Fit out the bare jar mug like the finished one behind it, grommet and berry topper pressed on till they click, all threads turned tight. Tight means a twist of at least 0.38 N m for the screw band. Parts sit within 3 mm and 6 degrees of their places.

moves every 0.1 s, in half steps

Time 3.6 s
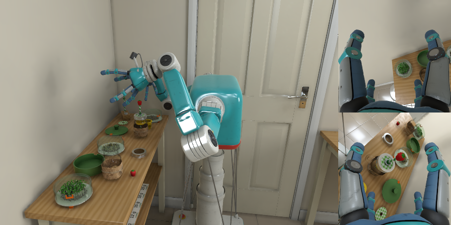C520 R464601612486560421401495514126t500427623i572500623m500572623r428500623e501634663 L452561472409541504492473596126t500573623i573500623m500427623r427500623e524591427

R502498500 L502498500
R502494500 L502494500
R502486500e505484518 L502486500e496492500
R502474500e508470530 L502474500e494484500
R502466502e510460529 L504464500e496474500
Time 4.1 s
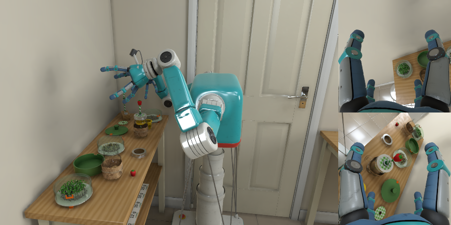C520 R465597612486560421401495514126t500427623i572500623m500572623r428500623e501631666 L452557472409541504492473596126t500573623i573500623m500427623r427500623e523589427

R502458500e508452526 L504456498e498464500
R502448500e506444524 L502448498e498454500
R502446500e503442520 L500448500e498452500
R500452500e505450516 L502454502e498458500
R500456502e507452518 L502456500e500462500
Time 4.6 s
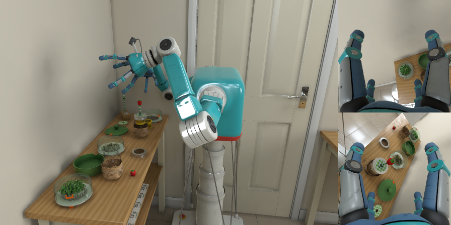C520 R465588612486560421401495514126t500427623i572500623m500572623r428500623e503619671 L452548471409541504492473596126t500573623i573500623m500427623r427500623e522579428

R502496502 L504490504e500498500
Le502494500
hold
hold
hold
R486484471496502500500t500507500i493500500m500493500r507500500e493480509
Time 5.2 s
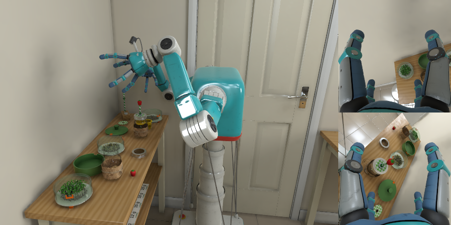C520 R465588612486560421401495514126t500427623i572500623m500572623r428500623e503619671 L452547472409541504492473596126t500573623i573500623m500427623r427500623e523579428

R471472436492504503500t500512500i488500500m500488500r512500500e483460509
R500498502498500500500t500511500i489500500m500489500r511500500
Rt500509499i490500499m500490499r510500499
R502500502t500506500i490500500m500490500r510500500
R502498502t500505500i490500500m500490500r510500500
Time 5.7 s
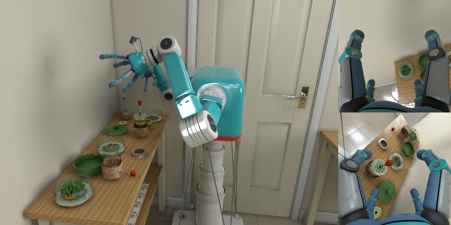C520 R464588610486559420401496514101t500442623i557500623m500557623r443500623e502618671 L452547472409541504492473596126t500573623i573500623m500427623r427500623e523579428

Rt500505500i495500500m500495500r505500500
Rt500506500i496500500m500496500r504500500
Rt500504501i488500500m500488500r512500500
Rt500498500i498500500m500498500r502500500
Rt500502500
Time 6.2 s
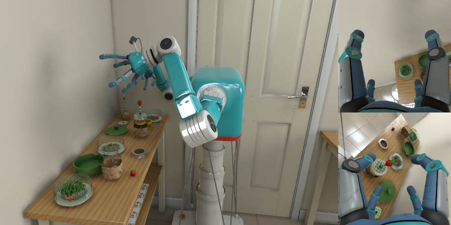C520 R464588610486559420401496514084t500448624i545500624m500545624r455500624e502618671 L452547472409541504492473596126t500573623i573500623m500427623r427500623e523579428

R502496498
R501490486498496502500e494488504
R500478468496492504500e491474509
R499470454496490506500i501500500m500501500r499500500e485458515
R502502504498500500500
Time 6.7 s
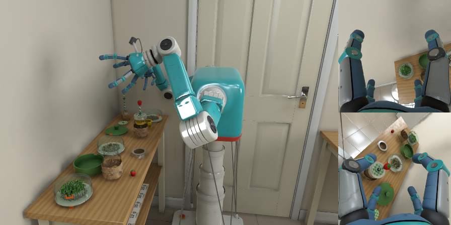C520 R464586607487558420401495512085t500450623i549500623m500549623r451500623e502617671 L452547471409541504492473596126t500573623i573500623m500427623r427500623e523579428

R502502504
hold
hold
hold
R471470406480494501500
R445446313462488505500
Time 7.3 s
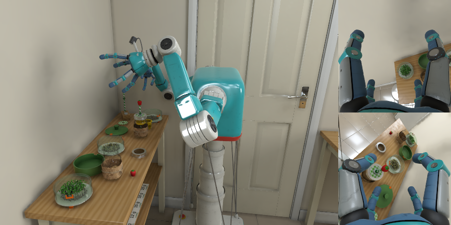C520 R462584601488553416401495511086t500450623i549500623m500549623r451500623e499617666 L452547472409541504492473596126t500573623i573500623m500427623r427500623e523579428

R448446309464490507500
R466462364474494506500e481490405
R482472419480496505500
R488480449486498503500
R492490469
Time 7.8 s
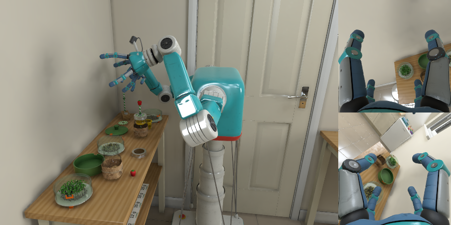C520 R452575567493532406400493506086t500450624i549500623m500549623r451500623e493613643 L452547472409541504492473596126t500573623i573500623m500427623r427500623e523579428

hold
hold
hold
hold
hold
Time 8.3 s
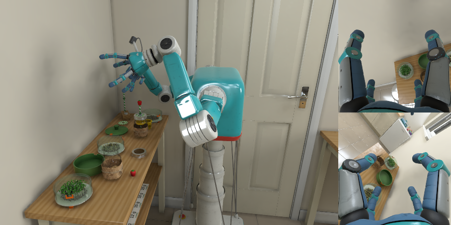C520 R452574566492531405400493506086t500450624i549500623m500549623r451500623e493613642 L452547472409541504492473596126t500573623i573500623m500427623r427500623e523579428

R502496500
R504494500
hold
L502498500
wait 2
R502494500 L502494500
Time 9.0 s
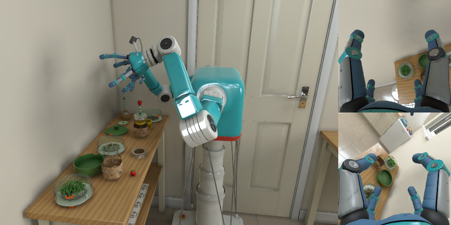C520 R452574566492531405400493506086t500450624i549500623m500549623r451500623e493613642 L452547472409541504492473596126t500573623i573500623m500427623r427500623e523579428

R502486500e500488506 L502486500e496492500
R502474500e501474510 L502474500e494480500
R502462500e501460510 L502462500e496470500
R502452502e501452508 L504452500e498458500
R502444500e499446508 L502444500e498450502
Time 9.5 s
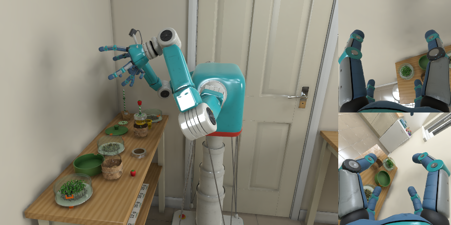C520 R452566566492531405400493506086t500450624i549500623m500549623r451500623e493604644 L452539472409541504492473596126t500573623i573500623m500427623r427500623e522571428

R502450500e498450506 L502448500e498454500
R500456500e500456506 L502456500e500460500
R500458500e500458504 L502458500e500462500
R502458500e502460504 L502460500e498464500
R502456500e502458504 L502456500e498460500
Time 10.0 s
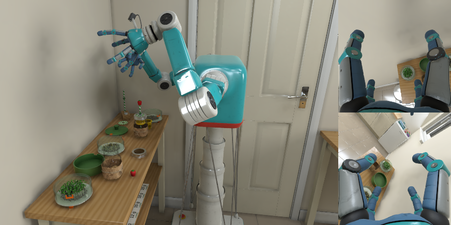C520 R452554566492531405400493506086t500450624i549500623m500549623r451500623e493591646 L452527472409541504492473596126t500573623i573500623m500427623r427500623e521560428

R502454500e500456506 L502454500e500458500
R502458500e500460504 L502458500e500462500
R502460500e502462504 L502460500e498466500
R502458500e502460504 L500458500e498462500
R502458500e500458504 L500458500e498460500
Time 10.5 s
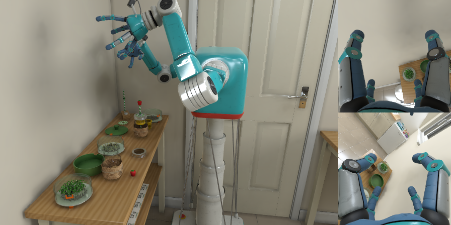C520 R452543566492531405400493506086t500450624i549500623m500549623r451500623e493580647 L452516472409541504492473596126t500573623i573500623m500427623r427500623e521549428

R502458500e500458504 L502458500e498462500
R500458500e500458506 L502458500e498462500
R500460500e500460506 L502460500e498466500
R502468500e502468506 L502470500e496474500
R502480500e505480508 L502482500e496486500
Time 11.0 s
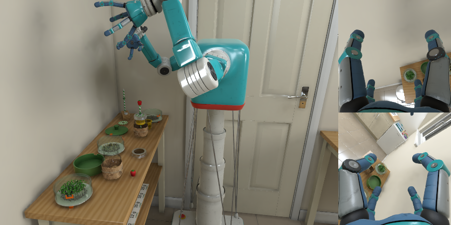C520 R452533566492531405400493506086t500450624i549500623m500549623r451500623e493569648 L452506472409541504492473596126t500573623i573500623m500427623r427500623e521539428

hold
R502498500
hold
hold
hold
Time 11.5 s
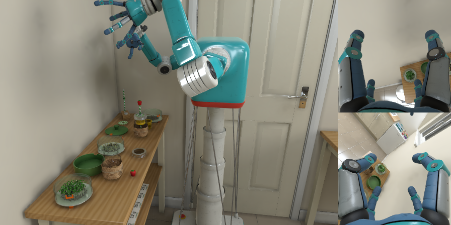C520 R452532566492531405400493506086t500450624i549500623m500549623r451500623e493568649 L452505472409541504492473596126t500573623i573500623m500427623r427500623e520539428

B495500500
B486500500
B476500501
B467500501
B458500502
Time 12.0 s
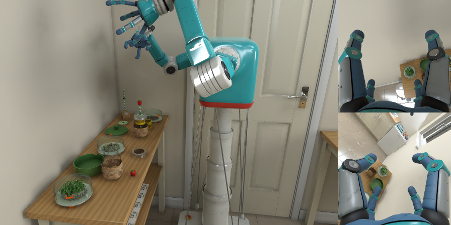C520 R464532564493531405400493506086t500450624i549500623m500549623r451500623e503568647 L464505470409541504492473596126t500573623i573500623m500427623r427500623e530539427

B450500502
B443500503
B437500503
B435500503
B433500503
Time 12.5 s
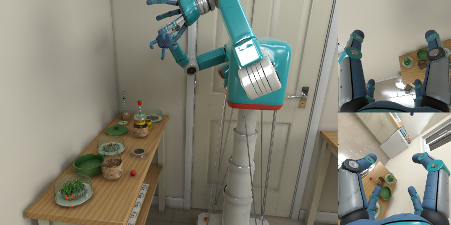C520 R497532558493531405400493505086t500450624i549500623m500549623r451500623e534568641 L497505464409541504492473596126t500573623i573500623m500427623r427500623e562539421

B433500504
B435500504
B439500503
B444500503
B450500503
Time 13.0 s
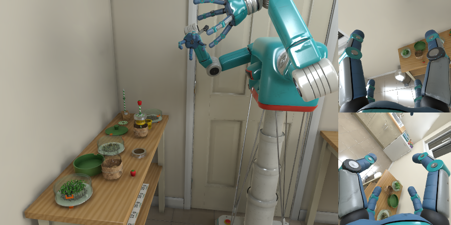C520 R530532551494531405400493505086t500450624i549500623m500549623r451500623e567568635 L531505458409541503491473596126t500573623i573500623m500427623r427500623e596539415

B459500503
B468500502
B478500502
B489500502
B497500506
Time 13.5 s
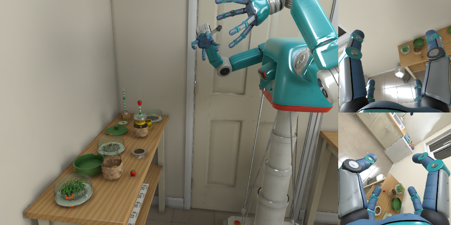C520 R542532549494531405400493504086t500450624i549500623m500549623r451500623e581568633 L544505455409541503491473596126t500573623i573500623m500427623r427500623e612538413

B501500514
B504500526
R508496497 L510496497 B506501537
B508502547
B509504556
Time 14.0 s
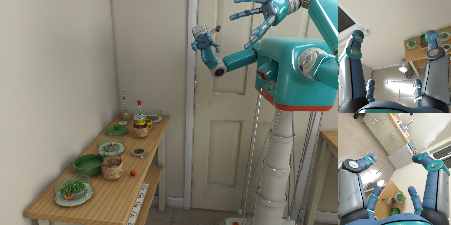C520 R542532536507531405401493491086t500450624i549500623m500549623r451500623e571568626 L556505443409541490478473594126t500573623i573500623m500427623r427500623e626539411

R496500496 L496500496 B511504565
B511506568
B511509565
B511511562
B511513562
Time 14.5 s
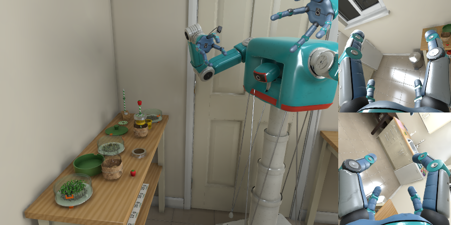C520 R546532507533531411407493463086t500450624i549500623m500549623r451500623e549568603 L585505422416541465452473584126t500573623i573500623m500427623r427500623e662539411

B511515557
B511517549
B511518541
L498498500 B510520530
B508521519
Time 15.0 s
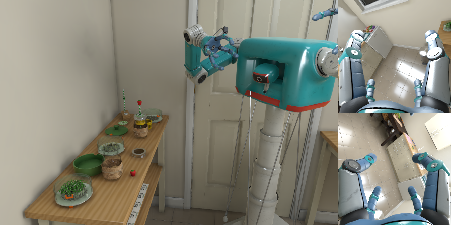C520 R553532489551531420417493445086t500450624i549500623m500549623r451500623e537568581 L609505413424541449436473572126t500573623i573500623m500427623r427500623e688539419

B506522508
R500496504 L500496502
B508523497
B516523498
B526523489
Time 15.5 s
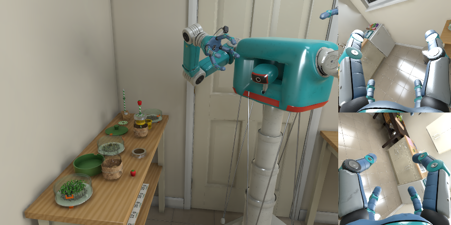C520 R552532484553531421419493442086t500450624i549500623m500549623r451500623e532568574 L611505411426540446434473570126t500573623i573500623m500427623r427500623e691539420

B535522482
B544520479
B552519478
L500498500 B558518478
L500498500 B563517478
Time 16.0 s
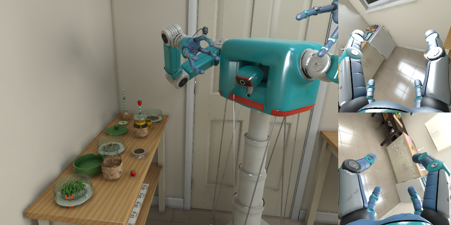C520 R528532470554531422419493442086t500450624i549500623m500549623r451500623e510568562 L587505397427541446433473570126t500573623i573500623m500427623r427500623e670539408

B567516478
B570515478
B570514478
R502498502 B570513478
B568512477
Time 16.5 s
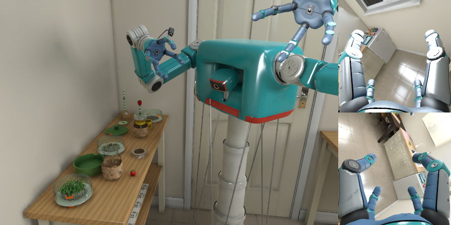C520 R496532452554531422419493442086t500450624i549500623m500549623r451500623e479568544 L555505379427541446433473569126t500573623i573500623m500427623r427500623e639538391

B564511477
B559510477
B552509477
B545508477
B537508477
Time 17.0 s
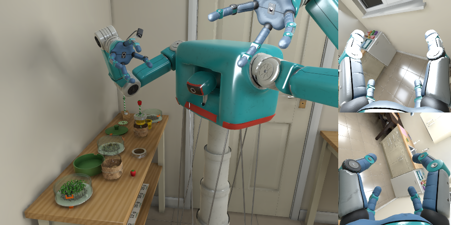C520 R473532439554531422419493441086t500450624i549500623m500549623r451500623e454568530 L531505366427541445433473569126t500573623i573500623m500427623r427500623e614538377

R504496504 B527508477
B516507477
hold
hold
hold
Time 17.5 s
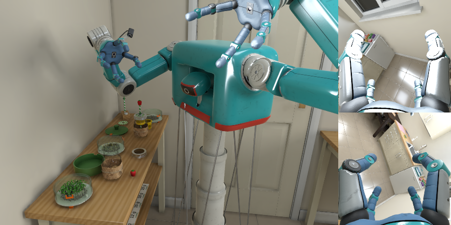C520 R466532440551531420417493445086t500450624i549500623m500549623r451500623e449568530 L522505364425541448436473572126t500573623i573500623m500427623r427500623e603539371

hold
L500498500
hold
R502496502
hold
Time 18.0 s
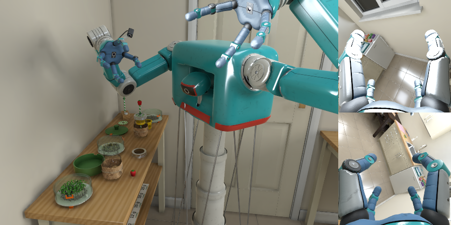C520 R466532440551531420417493445086t500450624i549500623m500549623r451500623e449568530 L522505364425541448436473572126t500573623i573500623m500427623r427500623e603538370

hold
hold
R495504516 L490508505504498502500t500493500i493500500m500507500r507500500 B500500500
R491510537502500502500 L479524512510496503500t500488500i488500500m500512500r512500500
R485522569506500504500 L462542523521492507500t500489500i488500500m500512500r512500500
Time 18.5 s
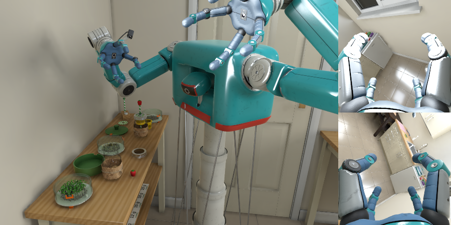C520 R465534445550533420417493445086t500450624i549500623m500549623r451500623e448569533 L519509366425542449435468569114t500564623i564500624m500436624r436500624e603538370

R477530594508500505500 L446558528531488510500t500491500i489500500m500511500r511500500
R469536606513500507500 L436566529537484511500t500494500i496500500m500504500r504500500
R470538610513500507500 L436568529543482513500t500495500i496500500m500504500r504500500
R472538610515500507500 L442568530547480515500i500500499m500500499r500500499e482472497
R472538610515498509500 L446566532549476515500t500496501i485500500m500515500r515500500e467478492
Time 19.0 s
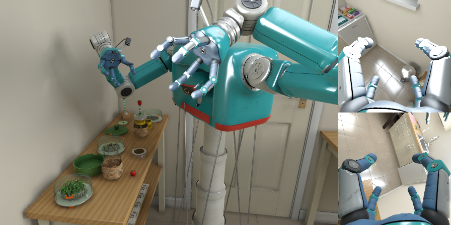C520 R456545474547545424417494445086t500450624i549500623m500549623r451500623e444577555 L502528374427552455432439540098t500555624i556500623m500444623r444500623e600532370

R470536610517498511500 L446566530549474515500t500502500i498500500m500502500r502500500e449500486
R470538608517500511500 L446566530551474512500t500497500i492500500m500508500r508500500e428530481
R471538606517500509500 L448566534553472510500t500499499i504500500m500496500r496500500e414554480
R476536608519500509500e505494602 L451564538551470510500e413560486
R480536610519500511500e508478618 L453564539549468511500
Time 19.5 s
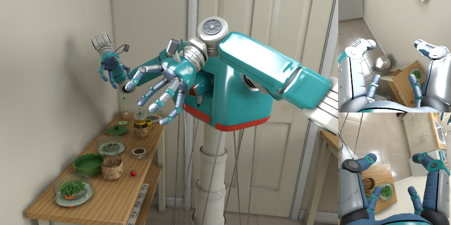C520 R449556504542561433417495444086t500450624i549500623m500549623r451500623e445579580 L487546384431563464436424489092t500553623i553500624m500447624r447500624e581540366

R484538611519500513500e519472621 L455564541551468508500
R488538611519500513500e529462622 L457564543551466508500
R494538609521500511500e538466616 L459564543549464507500
R500538610521500511500e550460613 L459564545547464507500
R504538610519500513500e559462604 L459564547546464505500
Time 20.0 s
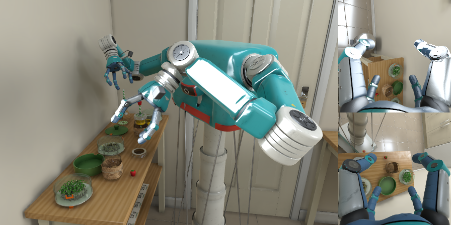C520 R446568534534576445418496443086t500450624i549500623m500549623r451500623e454570613 L475564396437573474453437438093t500553623i554500624m500446624r446500624e561557369

R510536610519500513500e569454601 L461564551544466503500
R514538609521500513500e577460591 L462566555542466503500
R520538609521500513500e581482572 L462568557538466501500
R524538609521500511500e584504558 L462570559536468499500
R528538606521500511500e588506552 L464568557532472500500
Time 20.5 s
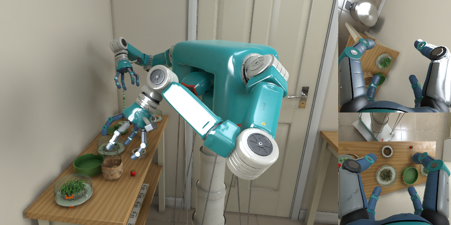C520 R451579564525589461418497443086t500450624i549500623m500549623r451500623e475563635 L464583412442580485478467408093t500553623i554500624m500446624r446500624e547573379

R529538604519502511500e598486553 L468560552526476500500
R531538604519502511500e606462555 L479544540516482501500
R534540606519500511500e612452548 L488528527510490501500
R533544604519500511500e611458536 L495512512
R531550602519500511500e606488521 L498502502
